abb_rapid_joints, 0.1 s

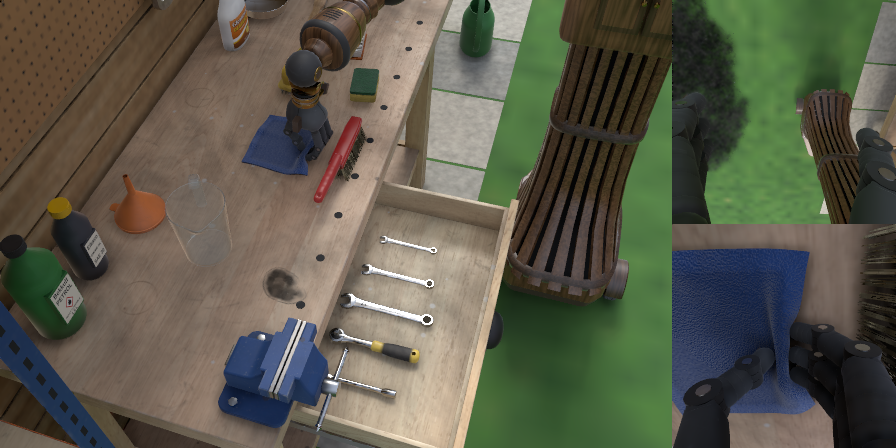R joints 7 63 77 60 -90 -97, 449 -659 178, 0 -4 -100, 8 100 -4, 11, tips 0 -18 145, 23 14 147, 0 11 147, -23 12 147. L joints -10 142 120 -46 57 -68, 436 369 454, 0 0 -100, 0 -100 0, 126, tips 0 76 145, 23 -74 147, 0 -74 147, -23 -74 147. Torso joints 790. Camera 1517 -173 1350, -58 -23 -78, -32 95 -5
T_ROB_R: MoveAbsJ [6.6,62.7,77.3,59.6,-90.3,-96.9], vmax, fine, tool0;
T_ROB_R: g_MoveTo 11.3;
T_ROB_R: Set_thumb [0.0,-17.7,145.0];
T_ROB_R: Set_index [23.0,13.9,146.8];
T_ROB_R: Set_middle [0.0,11.3,147.1];
T_ROB_R: Set_ring [-23.0,11.6,147.1];
T_ROB_L: MoveAbsJ [-10.1,141.7,120.2,-46.4,57.3,-68.5], vmax, fine, tool0;
T_ROB_L: g_MoveTo 126.1;
T_ROB_L: Set_thumb [0.0,75.7,144.9];
T_ROB_L: Set_index [23.0,-74.1,146.5];
T_ROB_L: Set_middle [0.0,-74.1,146.5];
T_ROB_L: Set_ring [-23.0,-74.1,146.5];
Set_torso [790.5];

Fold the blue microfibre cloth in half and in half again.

T_ROB_R: MoveAbsJ [6.6,62.5,77.4,59.5,-90.4,-96.9], vmax, fine, tool0;
T_ROB_R: g_MoveTo 0.0;
T_ROB_R: Set_thumb [0.0,-12.8,145.0];
T_ROB_R: Set_index [23.0,8.9,146.8];
T_ROB_R: Set_middle [0.0,4.9,147.2];
T_ROB_R: Set_ring [-23.0,5.6,147.1];
T_ROB_L: MoveAbsJ [-9.8,141.1,120.3,-47.0,57.8,-68.0], vmax, fine, tool0;
